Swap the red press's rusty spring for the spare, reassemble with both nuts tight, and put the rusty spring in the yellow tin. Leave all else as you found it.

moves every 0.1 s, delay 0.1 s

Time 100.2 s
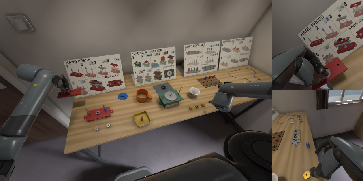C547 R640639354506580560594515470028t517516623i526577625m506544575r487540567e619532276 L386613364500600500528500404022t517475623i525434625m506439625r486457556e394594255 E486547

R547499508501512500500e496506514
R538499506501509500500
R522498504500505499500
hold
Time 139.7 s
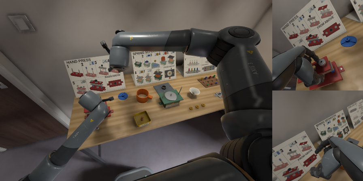C547 R469582376437571533561518577027t517517623i526576625m506544575r487540566e569531324 L444633343500600500546500411021t517477624i526422626m506456575r487460566e414614246 E486547

L520500503500502500500i499514498
L505499517i499514498
R498499498 L492499532i500506499
R496501501 L486501524i500498501
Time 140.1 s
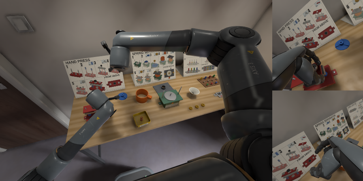C547 R469582376437570533561518577027t517517623i526576625m506544575r487540566e568531324 L450634346500600500544500410018t517478624i526431624m506456575r487460566e415613251 E486547

L487501506i500496501
R500500500 L485500495i500496501
L481500494
R498499498 L479500496500501501500t494496499
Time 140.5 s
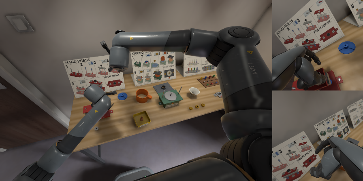C547 R468583376437570533561518577027t517517623i526576625m506544575r487540566e568531324 L445634352501600500544500410021t522481624i526430625m506456575r487460566e414611252 E486547

L480501498t493491499
L488501495t494487498
L499501489t498489498
R503500500 L507500485t501499500
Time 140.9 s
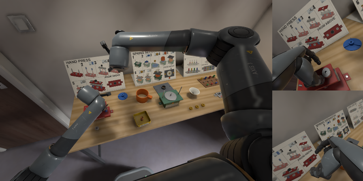C547 R469582376437571533561518577027t517517623i526576625m506544575r487540566e569531324 L439634350500600500543500410018t515478623i526430625m506456575r487460566e412611249 E486547

L507499484t502503501
R502499499 L505499484t502504501
L504500487e496501491
L506501494t501501500
